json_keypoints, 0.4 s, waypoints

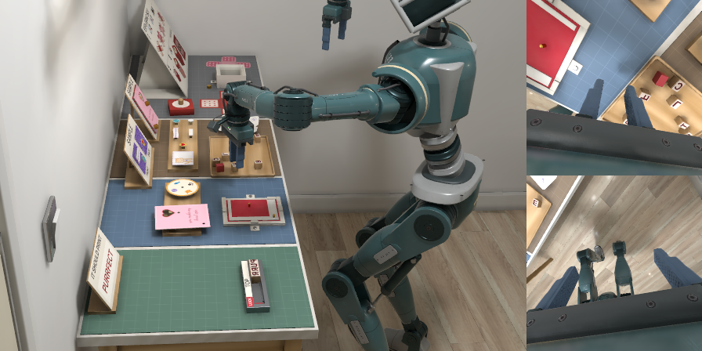R 382 -153 304, 0 0 -100, 0 -100 0, 110. L 437 341 82, 0 1 -100, 84 -54 -1, 32. Base. Camera -454 1845 1069, 41 -76 -51, -87 -49 4
{"right": {"points": [381.9, -153.2, 423.5, 382.0, -88.2, 303.5, 382.0, -218.2, 303.6]}, "left": {"points": [437.3, 340.4, 201.7, 458.6, 327.0, 81.5, 415.0, 355.3, 81.9]}, "base": [0.0, 0.0, 0.000]}

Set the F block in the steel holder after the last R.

{"right": {"points": [381.9, -153.1, 423.6, 381.9, -88.1, 303.6, 381.9, -218.1, 303.6]}, "left": {"points": [482.0, 281.8, 189.5, 501.3, 264.6, 69.5, 462.4, 299.1, 69.6]}}
